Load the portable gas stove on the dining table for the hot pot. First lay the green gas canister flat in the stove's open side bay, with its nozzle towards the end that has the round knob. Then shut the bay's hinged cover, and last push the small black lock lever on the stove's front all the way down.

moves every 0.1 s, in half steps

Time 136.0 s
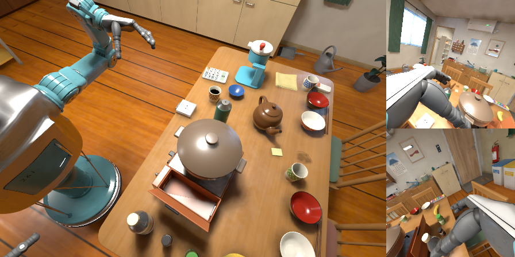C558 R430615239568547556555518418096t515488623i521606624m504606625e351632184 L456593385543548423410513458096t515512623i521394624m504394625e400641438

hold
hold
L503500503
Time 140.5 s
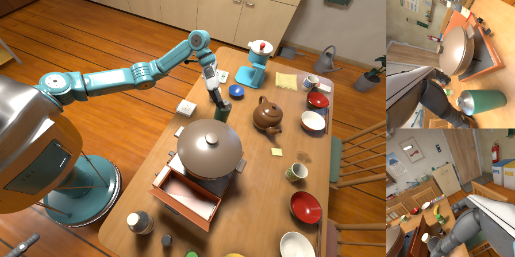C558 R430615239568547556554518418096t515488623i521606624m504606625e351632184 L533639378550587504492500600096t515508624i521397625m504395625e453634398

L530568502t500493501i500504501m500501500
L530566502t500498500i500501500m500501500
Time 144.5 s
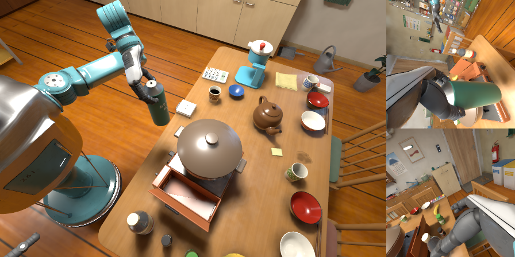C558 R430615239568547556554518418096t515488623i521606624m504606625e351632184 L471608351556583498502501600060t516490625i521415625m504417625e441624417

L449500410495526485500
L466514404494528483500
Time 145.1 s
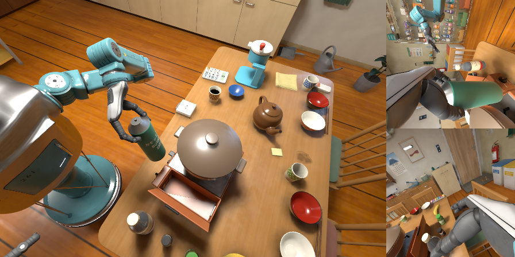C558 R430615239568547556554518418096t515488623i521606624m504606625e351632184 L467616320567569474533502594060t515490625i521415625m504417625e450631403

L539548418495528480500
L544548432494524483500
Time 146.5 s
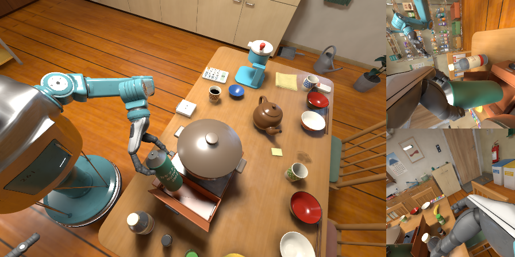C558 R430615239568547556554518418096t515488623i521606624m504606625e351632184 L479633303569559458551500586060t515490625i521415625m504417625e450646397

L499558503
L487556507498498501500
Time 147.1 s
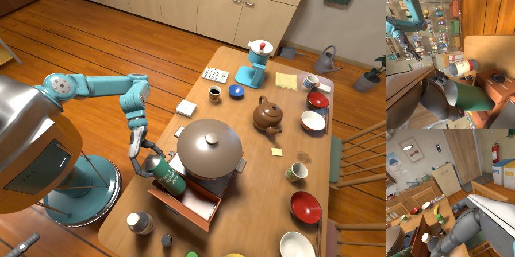C558 R430615239568547556555518418096t515488623i521606624m504606625e351632184 L474649306570558459550502587059t514490624i521415625m503417625e441653406

L513544493501498508500
L530540483503498509500
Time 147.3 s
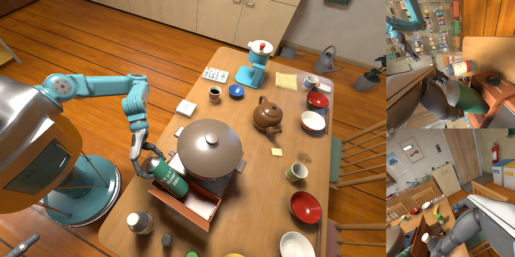C558 R430615239568547556554518418096t515488623i521606624m504606625e351632184 L475653306569560459549503587059t513490624i521415625m503417625e440655407

L537534478504500511500
L538530476504500511500
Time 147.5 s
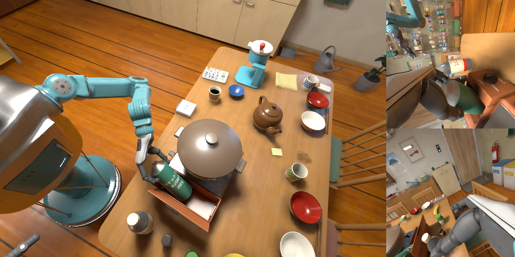C558 R430615239568547556554518418096t515488623i521606624m504606625e351632184 L479657303567563460549504587059t513490624i521415625m503417625e441657403

L540528475504500511500
L541526477505500513500t505467494m502512498
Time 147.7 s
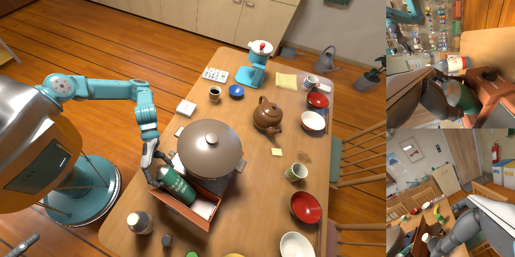C558 R430615239568547556554518418096t515488623i521606624m504606625e351632184 L483660301564566461548505587059t513490624i522415625m503417625e443658399

L537528478505500513500
L530526483504500511500
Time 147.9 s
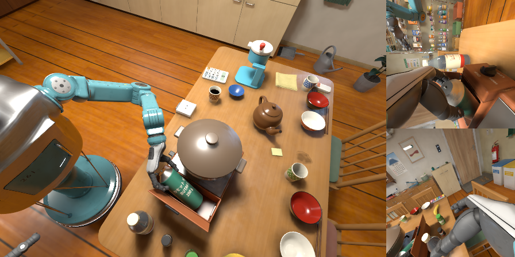C558 R430615239568547556554518418096t515488623i521606624m504606625e351632184 L487663299561570462548506587059t514490624i522415625m504417625e445659395

L519526489504500511500
L509524497503500509500
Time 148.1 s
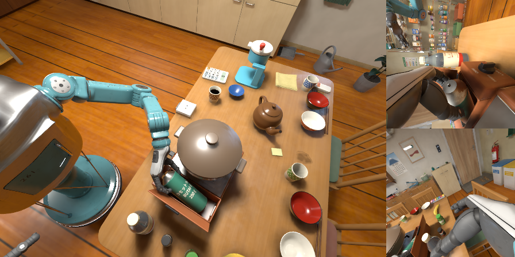C558 R430615239568547556554518418096t515488623i521606624m504606625e351632184 L489666297558572462548507587059t514490625i522415625m504418625e446659393

L501522502500502506500t502475496i498516499m501508499
L499514503t501491500i499505500m500503500
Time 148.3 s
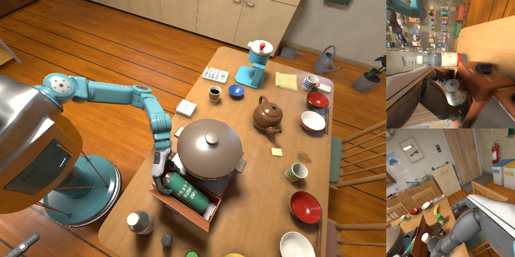C558 R430615239568547556554518418096t515488623i521606624m504606625e351632184 L489669297556574462549508587059t515490625i522415625m504418625e445660393

L501504502t500501500i500499500m500499500
Lt500501500m500499500
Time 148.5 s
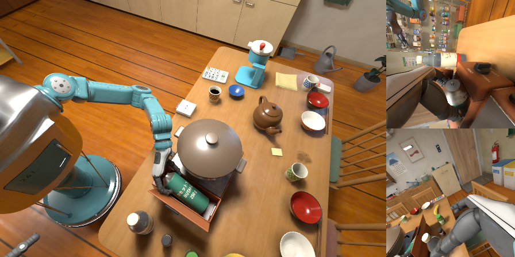C558 R430615239568547556554518418096t515488623i521606624m504606625e351632184 L489669297556574462549508587061t514491625i521414626m504417625e445660393

Lt500501500i500498500m500498500
Lt500502500i500498500m500498500
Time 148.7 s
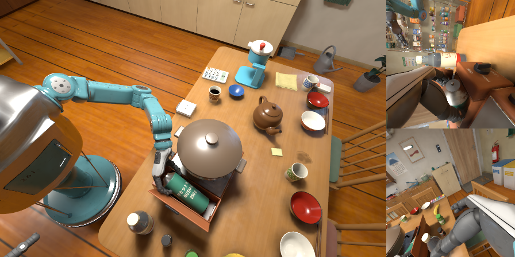C558 R430615239568547556554518418096t515488623i521606624m504606625e351632184 L489669298555574462549508587064t514493625i522412626m504415625e445660393

Lt501507500i500495500m500495500
Lt501509500i500492500m500492501
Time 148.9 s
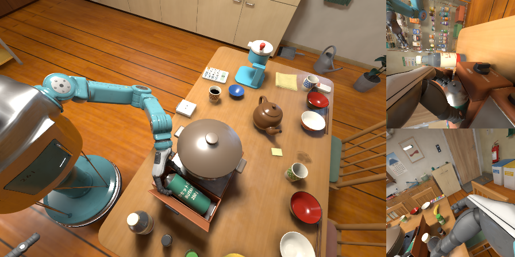C558 R430615239568547556554518418096t515488623i521606624m504606625e351632184 L489669298555574462549508587070t514496625i522410626m504412625e445660393

Lt501506500i500494500
Lt501502500
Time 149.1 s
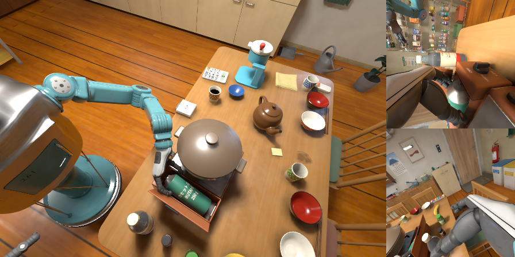C558 R430615239568547556554518418096t515488623i521606624m504606625e351632184 L489669298556574462549508587077t515500625i522408626m504409626e445660393

L497498499t500499500i499495499
L492490503503504501500t500499500i499494499m501497499
